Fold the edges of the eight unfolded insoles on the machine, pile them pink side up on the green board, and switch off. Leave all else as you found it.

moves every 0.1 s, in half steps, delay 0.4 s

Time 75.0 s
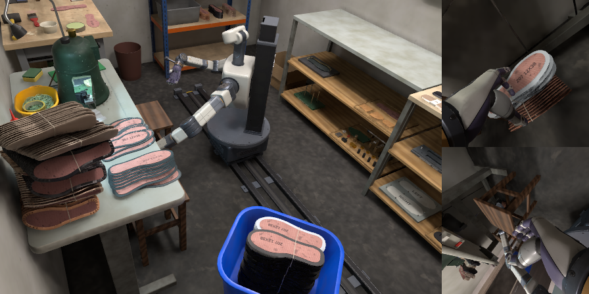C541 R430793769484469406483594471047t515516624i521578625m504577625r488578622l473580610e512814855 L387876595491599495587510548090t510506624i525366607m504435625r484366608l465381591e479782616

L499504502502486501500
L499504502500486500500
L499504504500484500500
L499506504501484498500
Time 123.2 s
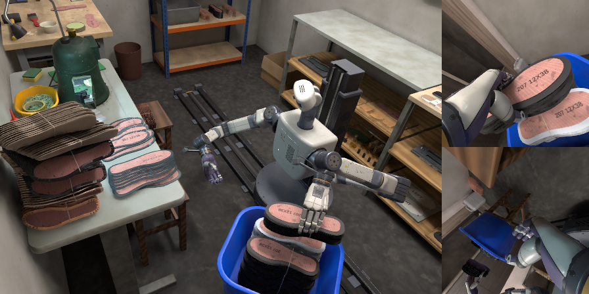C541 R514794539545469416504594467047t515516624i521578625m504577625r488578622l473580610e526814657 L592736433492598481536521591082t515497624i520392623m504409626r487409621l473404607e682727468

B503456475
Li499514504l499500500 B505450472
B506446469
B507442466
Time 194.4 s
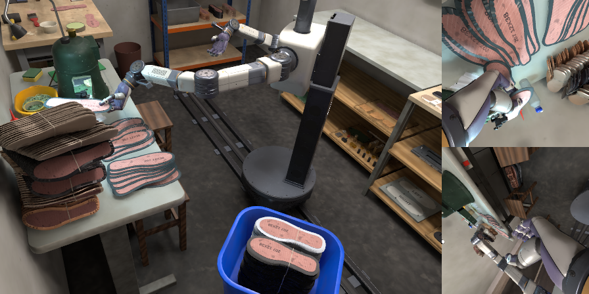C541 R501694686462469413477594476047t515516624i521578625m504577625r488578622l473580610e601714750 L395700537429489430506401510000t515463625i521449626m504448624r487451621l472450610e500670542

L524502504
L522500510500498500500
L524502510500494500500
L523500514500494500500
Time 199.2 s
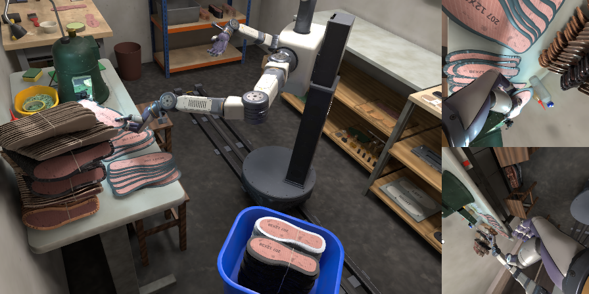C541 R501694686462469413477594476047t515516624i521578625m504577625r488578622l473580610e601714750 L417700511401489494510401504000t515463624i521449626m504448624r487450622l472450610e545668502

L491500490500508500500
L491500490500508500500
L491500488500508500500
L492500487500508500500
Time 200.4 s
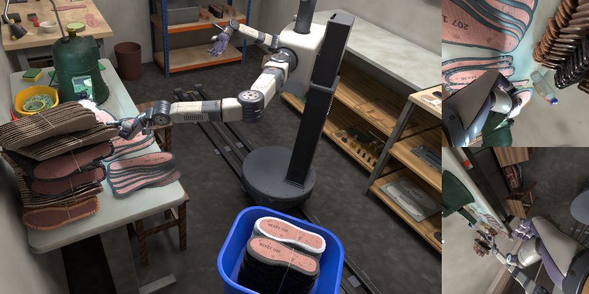C541 R501694686462469413477594476047t515516624i521578625m504577625r488578622l473580610e601714750 L410700504402489515511401501000t515463624i521449626m504448624r487450622l472450610e540668504

L489500488500514500500
L494498492499512502500
L499498497499510502500
L504500501500506500500
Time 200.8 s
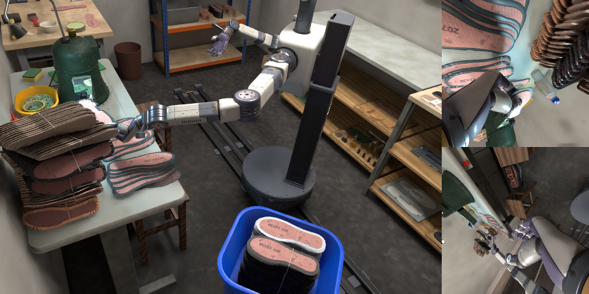C541 R501694686462469413477594476047t515516624i521578625m504577625r488578622l473580610e601714750 L408700501403490523511401500000t515463624i521449626m504448624r487450622l472450610e537669505

L505500504500504500500
L504500501500504500500
L498500499500508500500
L486502493501512498500
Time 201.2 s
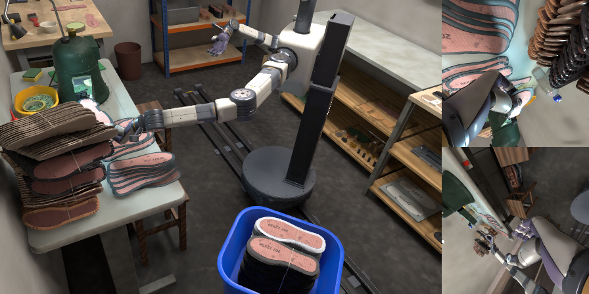C541 R501694686462469413477594476047t515516624i521578625m504577625r488578622l473580610e601714750 L407700501406489531511401500000t515463624i521449626m504448624r487450622l472450610e535669506

L478502490500516500500
L481500493500512500500
hold
hold
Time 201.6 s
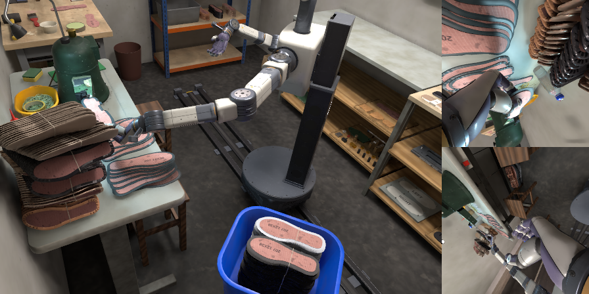C541 R501694686462469413477594476047t515516624i521578625m504577625r488578622l473580610e601714750 L407700501407489535511401499000t515463624i521449626m504448624r487450622l472450610e532669508

hold
hold
hold
R500500506503504499500 L516498491
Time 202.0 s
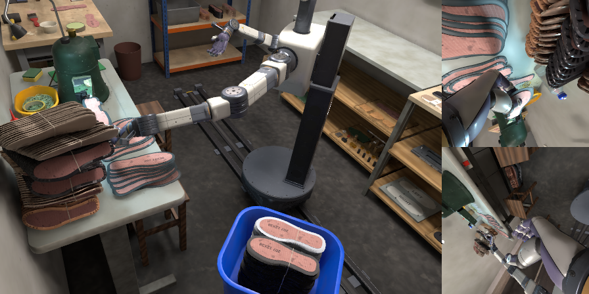C541 R501694686462469413477594476047t515516624i521578625m504577625r488578622l473580610e601714750 L404700500410490541511401498000t515463624i521449626m504448624r487450622l472450610e527670511

R500502511503508499500 L534496482
R504502514504510499500 L549492475
R504502514505510498500 L554488479
R500502517505510498500 L562484486
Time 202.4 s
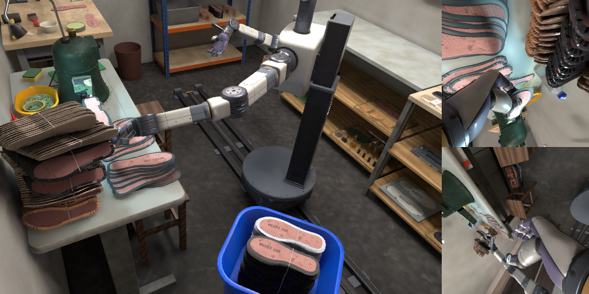C541 R501694686462469413477594476047t515516624i521578625m504577625r488578622l473580610e601714750 L404700500409490541511401498000t515463624i521449626m504448624r487450622l472450610e527670511

R499500515505510498500 L569480496
R501502515505510498500e507494505 L564480524500506500500e574502471
R501500515505510498500e514490509 L550486556500510500500
R501504515503510497500 L532494592502516501500
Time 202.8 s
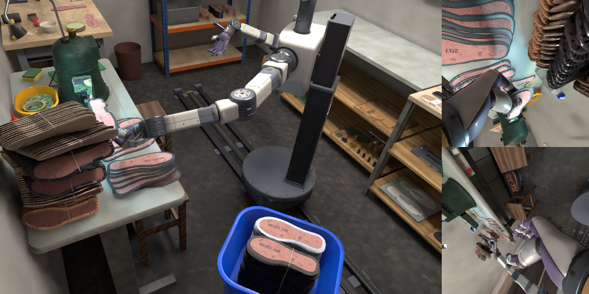C541 R501695688457472415477595480047t515516624i521578625m504577625r488578622l473580610e604713752 L413699496409489541511401498000t515463624i521449626m504448624r487450622l472450610e536669506

R501502515503510497500 L520502613500520500500
R502504518503510497500 L517504629500522500500
R502502518505510498500 L518502631500522500500t503484494i500504497
R505502517505510498500 L520502630501522498500
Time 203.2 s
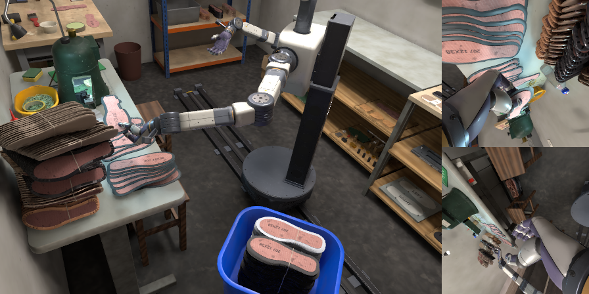C541 R501695691450475417477596485047t515516624i521578625m504577625r488578622l473580610e606712754 L425695500411489543511401498000t515463624i521449626m504448624r487450622l472450610e551668500

R503502516505510498500 L519502627500522500500e492502499
R503502516503510497500 L521504628500522500500e488504504
R502502518503510497500 L520502630502522501500t502487495i499509497m500502499r500502499e482504504
R504502518505510498500 L523504629500522500500
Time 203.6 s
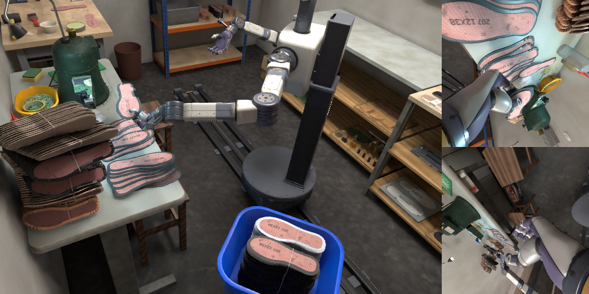C541 R501696695444478420478597489047t515516624i521578625m504577625r488578622l473580610e609709756 L429696525417489555510401497000t515462624i521447626m504448624r487450622l472450610e554667499

R505502517505510498500 L525502627500522500500
R505502517505512498500 L527504628500522500500
R507500517503510497500 L526502626501522498500
R506502519503510497500 L528502626500522500500
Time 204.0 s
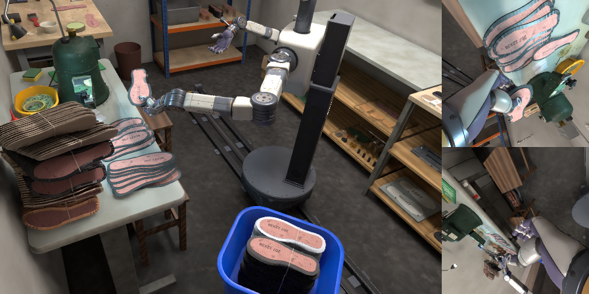C541 R501696699438482424479598494047t515516624i521578625m504577625r488578622l473580610e612707757 L434696554427489568510401495000t516461623i521445626m504447624r487450622l472450610e550667500

R506502519503510497500 L528502626500522500500
R504502518503510497500 L530504627500522500500
R506500519503510497500 L529504629500522500500
R506502519505510498500 L532502628500522500500t501487496
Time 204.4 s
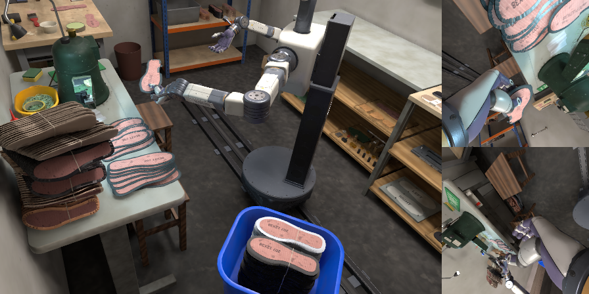C541 R502697702432486428481598499047t515516624i521578625m504577625r488578622l473580610e615705759 L440697580438490578508401494000t516461623i521446626m504447624r487450622l472450610e543667503

R507502517504510495500 L532502626500522500500
R509502518504510495500 L535502624500522500500e434508545
R508500520503510497500 L535504624500524500500e431504552
R508502520503510497500 L535502624500524500500
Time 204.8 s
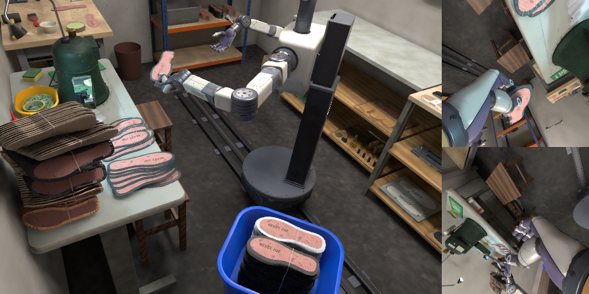C541 R503697706427489432483599502047t515516624i521578625m504577625r488578622l473580610e617703760 L445697602449490585508401493000t516461623i521446626m504447624r487450622l472450610e534668507

R508502520503510497500 L537504625501522498500
R510500520504510495500 L539504626501524498500
R511502518504510495500 L539504624500524500500
R509502518503510497500 L540502622500524500500e438502586
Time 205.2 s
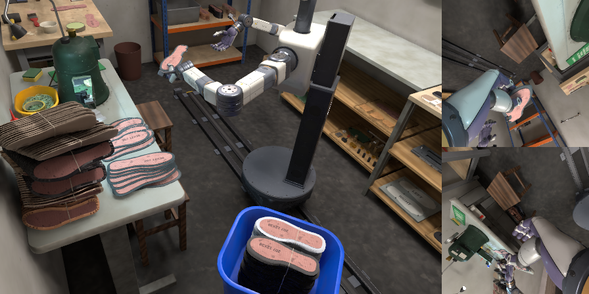C541 R504698710422493438486599506047t515516624i521578625m504577625r488578622l473580610e620701761 L454698631465490593507401491000t516461624i521446626m504447624r487450622l472450610e517670519

R509502518503510497500e513488505 L538502617500522500500
R506500513 L525500574500514500500e468502556
R502498505 L511500529t500487495
hold
